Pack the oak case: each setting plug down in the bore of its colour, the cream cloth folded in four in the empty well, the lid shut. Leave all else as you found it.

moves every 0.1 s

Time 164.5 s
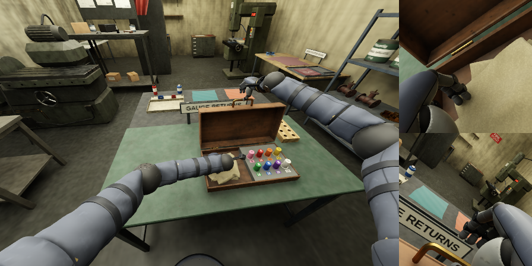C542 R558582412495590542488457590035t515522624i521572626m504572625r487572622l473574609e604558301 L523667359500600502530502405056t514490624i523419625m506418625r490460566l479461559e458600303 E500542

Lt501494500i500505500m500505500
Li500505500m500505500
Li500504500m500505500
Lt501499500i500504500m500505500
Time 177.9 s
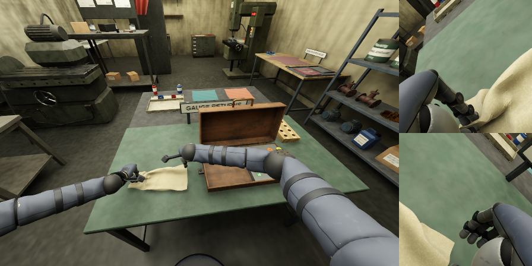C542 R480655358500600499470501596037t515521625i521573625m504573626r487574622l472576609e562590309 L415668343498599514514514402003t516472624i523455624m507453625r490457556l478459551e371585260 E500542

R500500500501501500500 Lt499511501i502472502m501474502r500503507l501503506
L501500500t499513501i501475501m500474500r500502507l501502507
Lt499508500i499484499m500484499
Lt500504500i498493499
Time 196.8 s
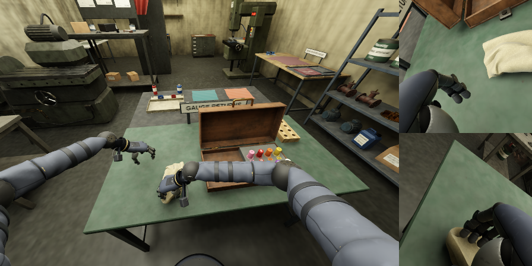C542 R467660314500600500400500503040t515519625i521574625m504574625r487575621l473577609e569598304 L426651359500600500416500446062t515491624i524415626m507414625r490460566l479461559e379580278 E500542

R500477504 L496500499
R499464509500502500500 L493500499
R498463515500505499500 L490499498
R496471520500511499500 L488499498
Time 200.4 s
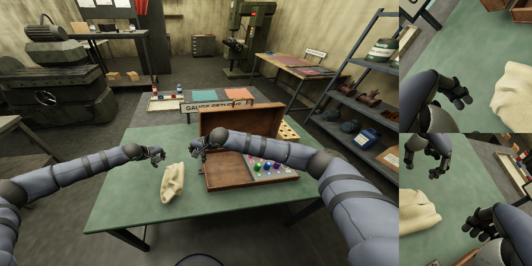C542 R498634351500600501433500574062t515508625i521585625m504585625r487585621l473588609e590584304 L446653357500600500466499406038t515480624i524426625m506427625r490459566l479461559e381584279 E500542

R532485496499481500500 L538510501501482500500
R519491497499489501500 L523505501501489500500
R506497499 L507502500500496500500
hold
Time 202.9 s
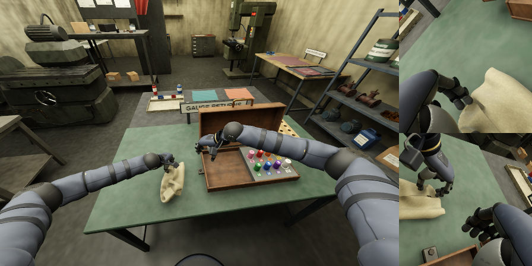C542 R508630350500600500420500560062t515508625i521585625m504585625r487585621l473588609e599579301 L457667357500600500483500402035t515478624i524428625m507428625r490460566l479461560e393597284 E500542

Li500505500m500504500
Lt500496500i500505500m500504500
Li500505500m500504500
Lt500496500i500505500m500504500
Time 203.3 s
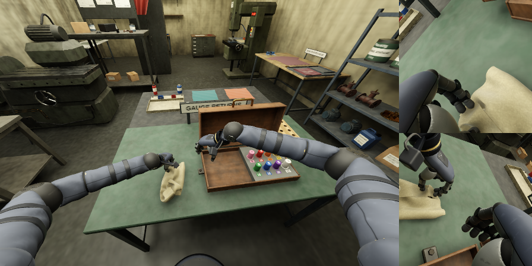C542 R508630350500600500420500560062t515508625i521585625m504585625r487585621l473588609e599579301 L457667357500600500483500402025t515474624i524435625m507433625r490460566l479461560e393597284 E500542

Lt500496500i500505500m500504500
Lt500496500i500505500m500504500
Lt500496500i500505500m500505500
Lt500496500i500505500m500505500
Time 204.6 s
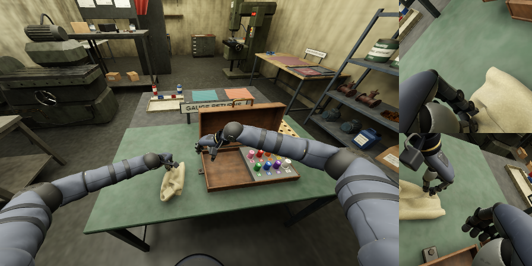C542 R508630350500600500420500560062t515508625i521585625m504585625r487585621l473588609e599579301 L457667357500600500483500402000t515464626i525450626m507448626r490460566l479461560e392597284 E500542

Lt501483494i497508497m499507496r500500497l501500497
Lt501482494i496509497m499508496r500500497
Lr500500497l501499497
L500494500r500500497
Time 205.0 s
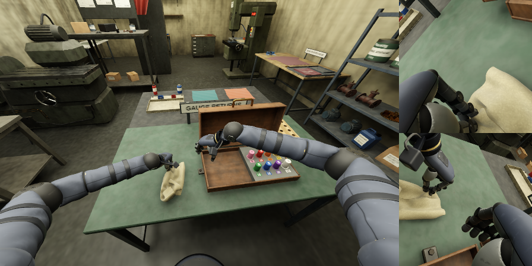C542 R508630350500600500420500560062t515508625i521585625m504585625r487585621l473588609e599579301 L457667357500600500483500402000t515464625i524451625m506449626r490460562l479460556e392597284 E500542

L500483500r500500497l500500498e495489503
L500475500r500500497l500500498
L500473500l500500498
L500473500r500499497l500499498
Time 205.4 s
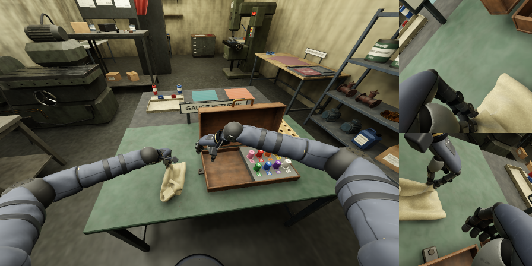C542 R508630350500600500420500560062t515508625i521585625m504585625r487585621l473588609e599579301 L457656358500600500483500402000t514464625i523451625m506449626r490460559l479460554e390592285 E500542

L500473500l500499498
L501480500l500499498
L500491500r499499499
Ll500499499
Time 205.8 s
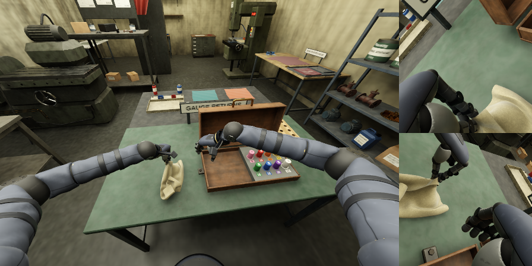C542 R508630350500600500420500560062t515508625i521585625m504585625r487585621l473588609e599579301 L457650357500600500483500402000t514464625i523451625m506449626r490459557l478459551e389589285 E500542

L500500500r500499499
Lr500499499
Lr500499499
hold
L499500500
Lr500499500
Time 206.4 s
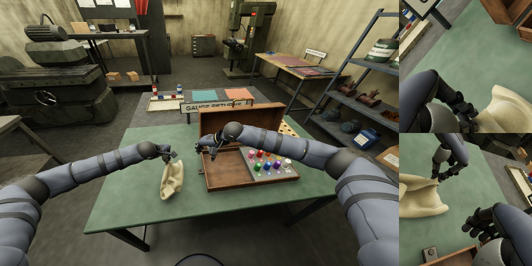C542 R508630350500600500420500560062t515508625i521585625m504585625r487585621l473588609e599579301 L457650358500600500483500402000t514464625i523451625m506449626r490457556l478458551e389589285 E500542

hold
hold
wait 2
L498479498503500499500
L497458496507500499500
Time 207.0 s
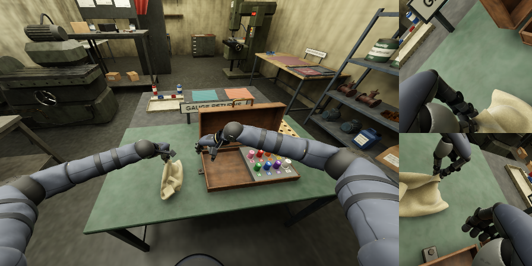C542 R508630350500600500420500560062t515508625i521585625m504585625r487585621l473588609e599579300 L457646357501600502483502402000t514464625i523451625m506449626r490457556l478458551e387588284 E500542

L496449495508499499500e485481493
L496450494508499499500e487481494
L496450496508499499500e488482494
L497451496508499499500e489483494
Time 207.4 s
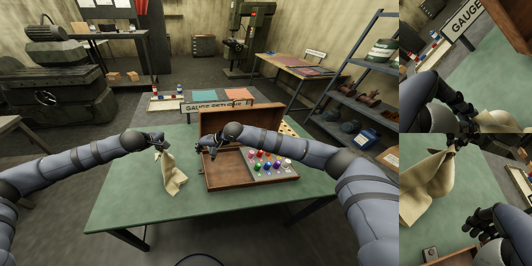C542 R508630350500600500420500560062t515508625i521585625m504585625r487585621l473588609e599579301 L455624356502599515484515402000t514464625i523451625m506449626r490457556l478458551e381580282 E500542

L497451496508499499500
L496450496507499499500
L496450496507499498500
L497451495508499498500
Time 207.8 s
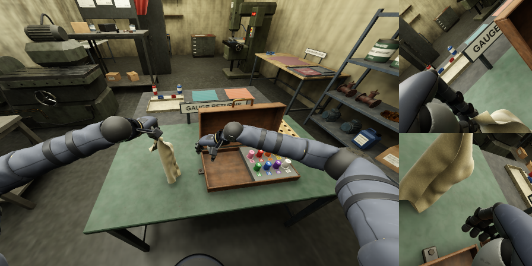C542 R508630350500600500420500560062t515508625i521585625m504585625r487585621l473588609e599579301 L453599354504596528487528405000t514464625i523451625m506449626r490457556l478458551e378573279 E500542

L496451495508499499500
L497451496508499499500e494482497
L497451496508499499500
L496455496507499499500
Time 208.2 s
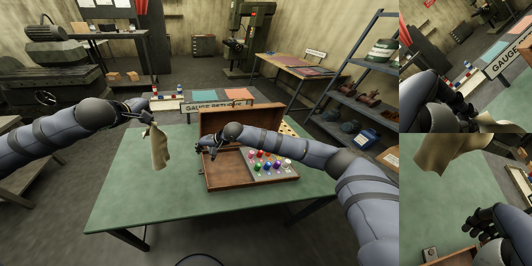C542 R508631350500600500420500560062t515508625i521585625m504585625r487585621l473588609e599579300 L452577353505592540489540409000t514464625i523451625m506450626r490457556l478458551e376566278 E500542

L498473497504500499500
L500491499
hold
L500500501
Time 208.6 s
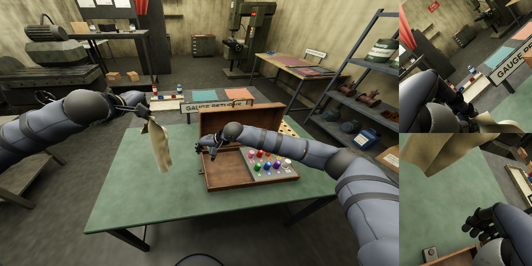C542 R508631350500600500420500560062t515508625i521585625m504585625r487585621l473588609e599579300 L451573352505591542489542410000t514464625i523451625m506450626r490457556l478458551e375564278 E500542

hold
hold
hold
hold
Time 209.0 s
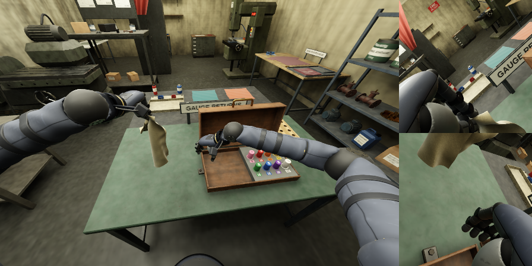C542 R508631350500600500420500560062t515508625i521585625m504585625r487585621l473588609e599579301 L451573352506591542489542410000t514464625i523451625m506450626r490457556l478458551e375564278 E500542

hold
hold
hold
hold
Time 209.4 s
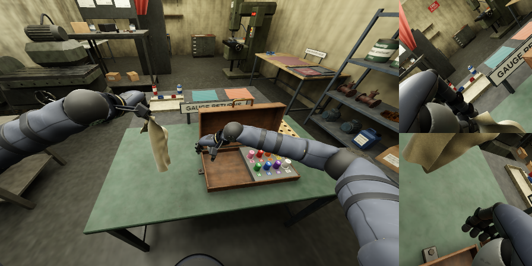C542 R508631350500600500420500560062t515508625i521585625m504585625r487585621l473588609e599579300 L451573352506591542489542410000t514464625i523451625m506450626r490457556l478458551e375564278 E500542

hold
hold
hold
hold
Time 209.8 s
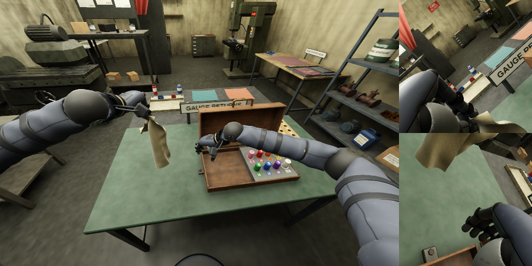C542 R508631350500600500420500560062t515508625i521585625m504585625r487585621l473588609e599579300 L451573352506591542489542410000t514464625i523451625m506450626r490457556l478458551e375564278 E500542

hold
hold
hold
hold
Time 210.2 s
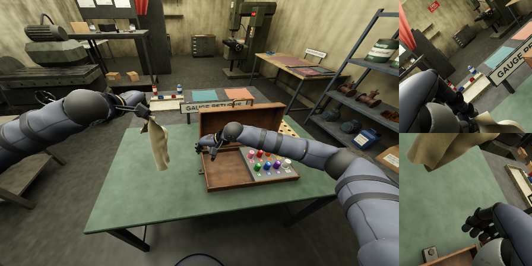C542 R508631350500600500420500560062t515508625i521585625m504585625r487585621l473588609e599579300 L451573352506591542489542410000t514464625i523451625m506450626r490457556l478458551e375564278 E500542

hold
hold
hold
hold
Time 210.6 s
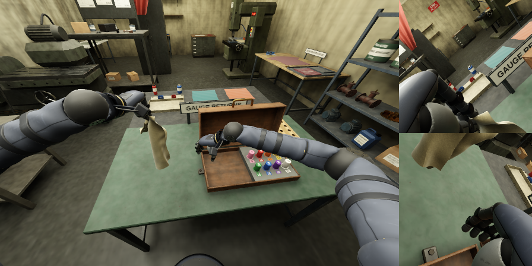C542 R508631350500600500420500560062t515508625i521585625m504585625r487585621l473588609e599579300 L451573352505591542489542410000t514464625i523451625m506450626r490457556l478458551e375564278 E500542

hold
hold
hold
hold
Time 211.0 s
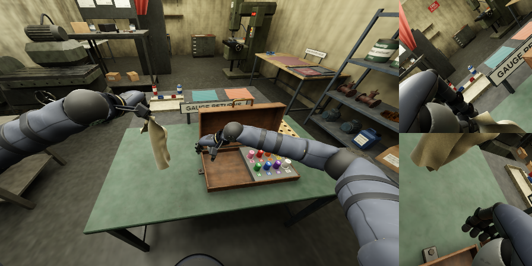C542 R508631350500600500420500560062t515508625i521585625m504585625r487585621l473588609e599579300 L451573352506591542489542410000t514464625i523451625m506450626r490457556l478458551e375564278 E500542

hold
hold
hold
hold
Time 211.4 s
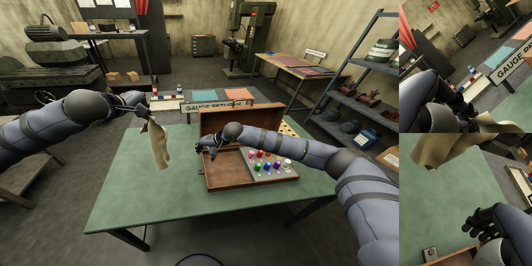C542 R508631350500600500420500560062t515508625i521585625m504585625r487585621l473588609e599579300 L451573352506591542489542410000t514464625i523451625m506450626r490457556l478458551e375564278 E500542

hold
hold
hold
hold
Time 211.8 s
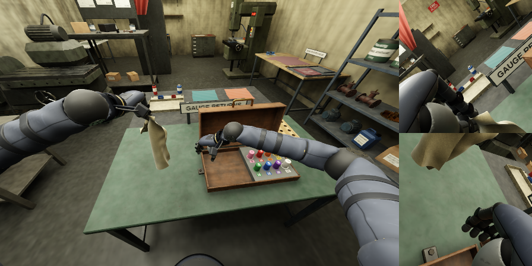C542 R508631350500600500420500560062t515508625i521585625m504585625r487585621l473588609e599579300 L451573352505591542489542410000t514464625i523451625m506450626r490457556l478458551e375564278 E500542

hold
hold
hold
hold
R494498501495503506500t500508500i500491500m500492500r500491500l500491500 L501500501500507500500
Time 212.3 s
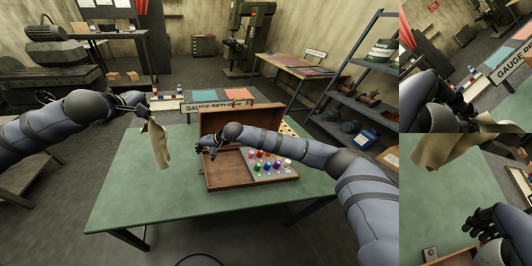C542 R508631350500600500420500560062t515508625i521585625m504585625r487585621l473588609e599579300 L451573352505591542489542410000t514464625i523451625m506450626r490457556l478458551e375564278 E500542

R488497502490506512500t500502500i500498500m500499500r500494500l500493500 L501500502500514500500
R485497501489506513500t500506500i500497500m500498500r500495500l500495500 L500500502500517500500
R485496502489506513500i500495500m500495500r500496500l500497500 L501500502500517500500
R486497502488507514500i500495500m500495500r500496500l500496500 L502500501500516500500
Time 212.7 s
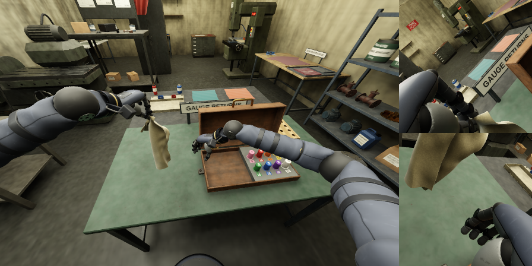C542 R502629350484598487425496566053t515514625i521581625m504582625r487579622l473580609e597583300 L452573353513591540471542414000t514464625i523451625m506450625r490457556l478458551e372564272 E500542

R486497502488507514500t500504500i500495500m500495500 L502500502500516500500
R486498501489506514500i500499500m500499500 L502500502500517500500
R486498501489506514500t501508499i500496500m500498500 L501500502500517499500
R486498501489506513500t500502500i500499500 L501499502500516499500
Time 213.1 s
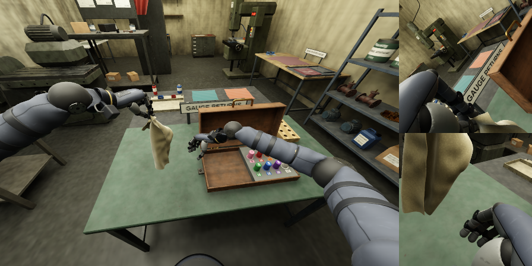C542 R494628351459587471435494575041t515520625i521575625m504576625r487575622l473577609e594589299 L454573354524591534448542426000t514464625i523451625m506450625r490457556l478458551e371564270 E500542

R485498501489507513500 L501499503500516500500
R486499501489507514500m500499500 L502500503500517500500
R487498502489507514500t500499500 L502500503500517500500e503501506
R486498501488506514500 L503500502500516500500
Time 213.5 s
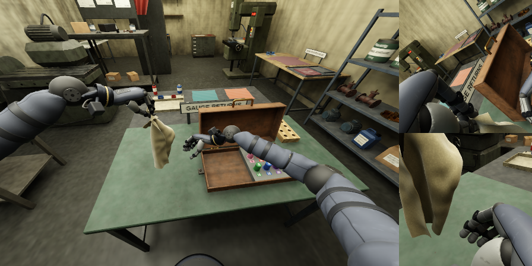C542 R488626351442573464443495582039t515520625i521574625m504575625r487575622l473577609e591595298 L454573355531591528433542439000t514464625i523451625m506450625r490457556l478458551e372565272 E500542

R485499500488506514500 L502500502500516500500
R485499500489507513500 L502500502500517500500
R486499500490506512500 L502500502500516500500
R492500500494504508500 L502500502500509500500
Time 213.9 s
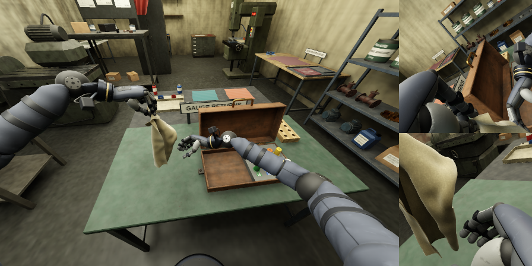C542 R480625351424550459452499588040t515520625i521574625m504574625r487575622l473577609e587603295 L456573355538591518419542460000t514464625i523451625m506450625r490457556l478458551e376567278 E500542

R498500500498501503500 L501500501500503500500
hold
R500499499500500500500
hold
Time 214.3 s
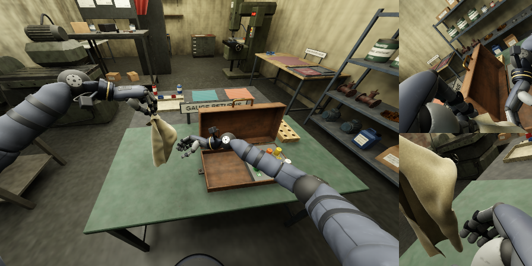C542 R479625351422547459453500588040t515520625i521574625m504574625r487575622l473577609e586604295 L456573356538591517418542462000t514464625i523451625m506450625r490457556l478458551e376567279 E500542

hold
L500500500
hold
hold
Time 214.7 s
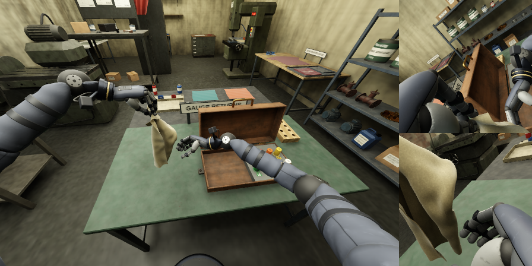C542 R479625351422547459453500588040t515520625i521574625m504574625r487575622l473577609e586604294 L456573356538591517418542462000t514464625i523451625m506450625r490457556l478458551e376567279 E500542

R499499499
hold
hold
R500500500
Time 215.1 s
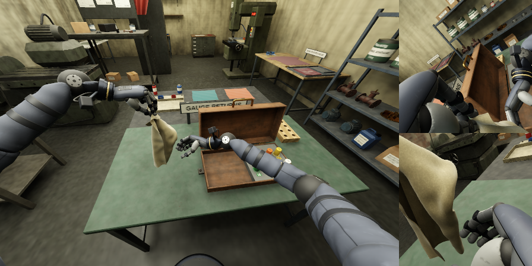C542 R479624351422547459453500588040t515520625i521574625m504574625r487575622l473577609e586604295 L456573356538591517418542462000t514464625i523451625m506450625r490457556l478458551e376567279 E500542

hold
hold
hold
hold
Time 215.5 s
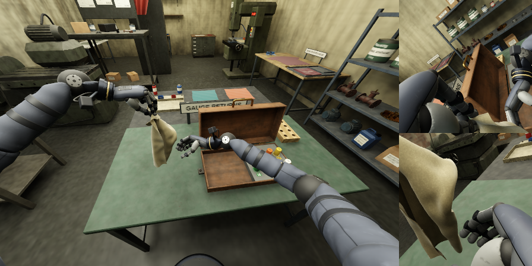C542 R479624351422547459453500588040t515520625i521574625m504574625r487575622l473577609e586604295 L456573356538591518418542462000t514464625i523451625m506450625r490457556l478458551e376567279 E500542

hold
hold
hold
hold
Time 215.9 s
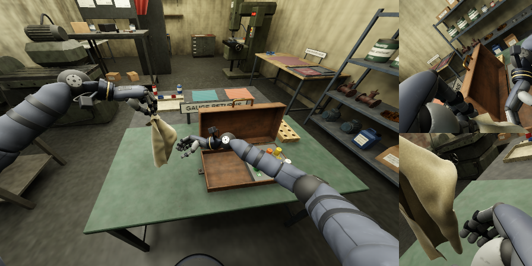C542 R479624351422547459453500588040t515520625i521574625m504574625r487575622l473577609e586604295 L456573356538591517418542462000t514464625i523451625m506450625r490457556l478458551e376567279 E500542

hold
hold
hold
hold
hold
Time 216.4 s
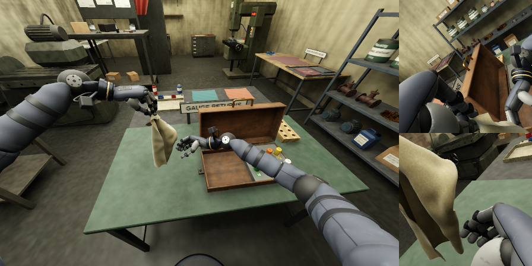C542 R479624351422547459453500588040t515520625i521574625m504574625r487575622l473577609e586604295 L456573356538591517418542462000t514464625i523451625m506450625r490457556l478458551e376567279 E500542

hold
hold
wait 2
R497503497500507500500t500505500i500495500m500495500r500494500l500495500e509495500
R493506494500514500500r500490500l500490500
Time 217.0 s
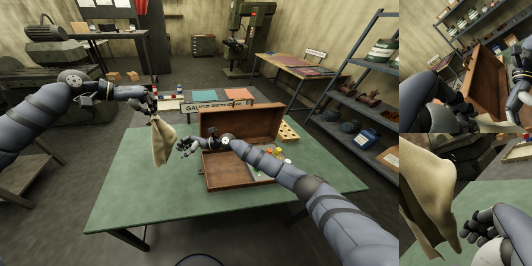C542 R478625351420547462457500590038t515521625i521573625m504573625r487574622l473576609e588603295 L456573356538591517418542462000t514464625i523451625m506450625r490457556l478458551e376567279 E500542

R493506492500515501500t500505500i500495500m500495500r500495500l500495500
R493504491500513502500t500505500i500495500m500495500r500495500l500495500
R492504490499512502500t500505500i500495500m500495500
R491505491499514502500t500502500i500498500m500499500
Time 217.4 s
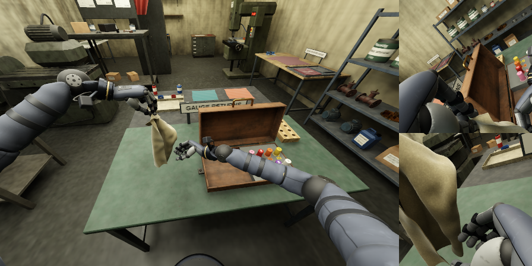C542 R474627347413545479476500597024t515527625i521566625m504566625r487566622l472568609e590604292 L456573356538591517418542462000t514464625i523451625m506450625r490457556l478458551e376567279 E500542

R491505493500516502500t500502500i500498500m500498500
R491505493500517502500t500505499i500497500
R491506494500517501500t500501500i500499500m500499500
R490506496500513501500
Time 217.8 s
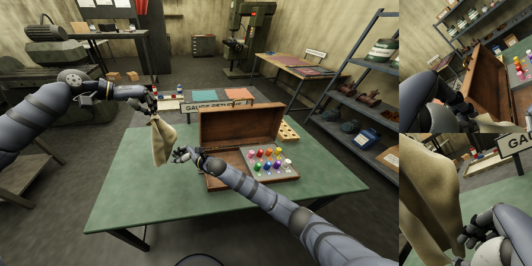C542 R470629345410543500500500600018t515531624i521563625m504564625r487565622l472567609e579625276 L456573356538591517418542462000t514464625i523451625m506450625r490457556l478458551e376567279 E500542

R488506497500508501500
R486505498
R485505499
R484504499
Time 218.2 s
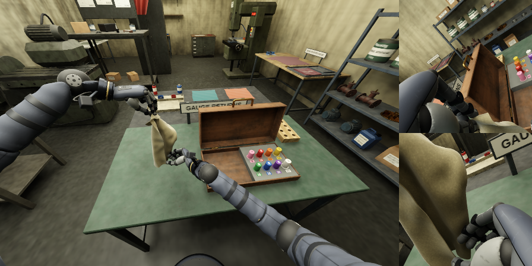C542 R464631344409542507507500600020t515529625i521564625m504565625r487565622l472567609e570630270 L456573356538591517418542462000t514464625i523451625m506450625r490457556l478458551e376567279 E500542

R484504499
R485504499
R486503499
R492502500
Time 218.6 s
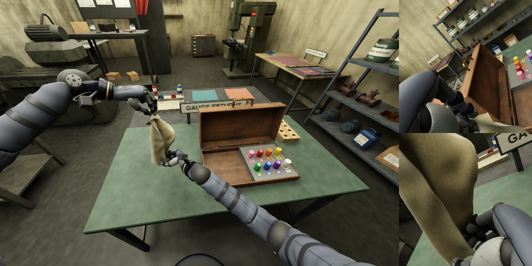C542 R458633344409542506507500600020t515529625i521564625m504565625r487565622l472567609e563631270 L456573356538591518418542462000t514464625i523451625m506450625r490457556l478458551e376567279 E500542

hold
hold
hold
hold
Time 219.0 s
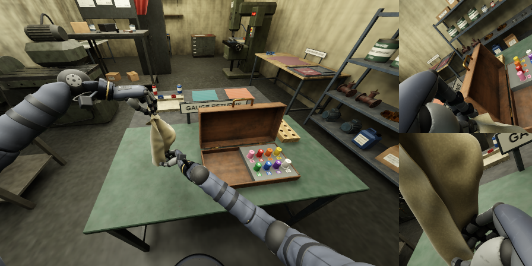C542 R457633344410542506507500600020t515529625i521564625m504565625r487565622l472567609e562631270 L456573356538591518418542462000t514464625i523451625m506450625r490457556l478458551e376567279 E500542

hold
hold
hold
hold
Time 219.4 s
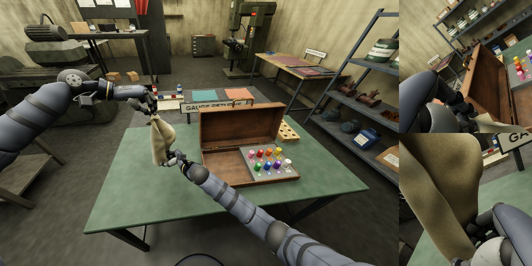C542 R457633344410542507507500600020t515529625i521564625m504565625r487565622l472567609e563631270 L456573356538591517418542462000t514464625i523451625m506450625r490457556l478458551e376567279 E500542

hold
hold
hold
hold
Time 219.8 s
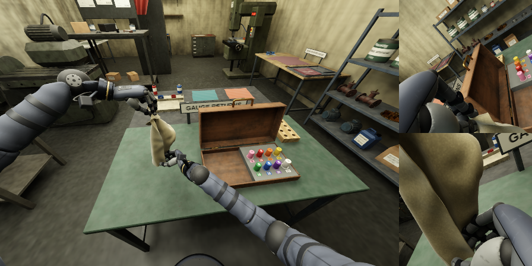C542 R457633344410542507507500600020t515529625i521564625m504565625r487565622l472567609e562631270 L456573356538591517418542462000t514464625i523451625m506450625r490457556l478458551e376567279 E500542

hold
hold
hold
hold
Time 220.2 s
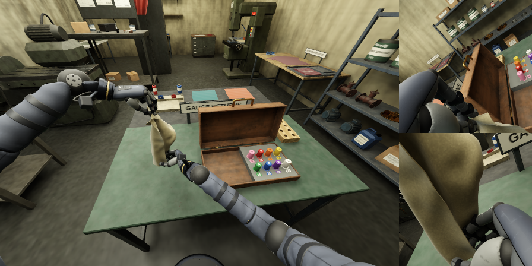C542 R457633344410542507507500600020t515529625i521564625m504565625r487565622l472567609e562631270 L456573356538591517418542462000t514464625i523451625m506450625r490457556l478458551e376567279 E500542

Rt500501500i500499500m500499500r500499500l500499500
Rt500505500i500495500m500495500r500495500l500494500
Ri500495500m500495500r500495500
Rt500505500i500494500m500494500r500495500l500494500
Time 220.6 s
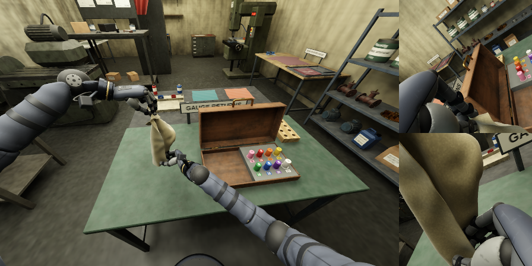C542 R457633344410542507507500600011t515534625i521559626m504560626r487560622l472561609e562631270 L456573356538591517418542462000t514464625i523451625m506450625r490457556l478458551e376567279 E500542

Rt500505500i500494500m500494500r500495500l500494500
Rt500505500i500494500m500494500r500495500l500494500
Rt500505500i500494500m500494500r500495500l500494500
Rt500505500i500494500m500494500r500495500l501494500
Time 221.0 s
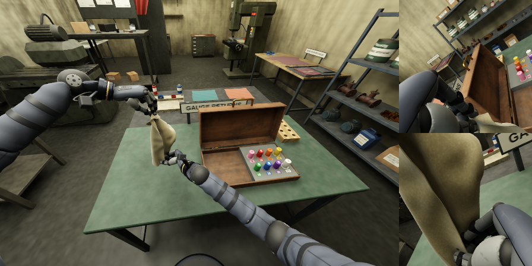C542 R457633344410542507507500600000t515538625i521553626m504553626r487554622l472554610e562631270 L456573356538591517418542462000t514464625i523451625m506450625r490457556l478458551e376567279 E500542

Rt499506500i500493499m500494500r500495500l501494500
Rt500508499m500494499r500494500
Rt500508498m501496498
Rt500513496i499492498m501495497
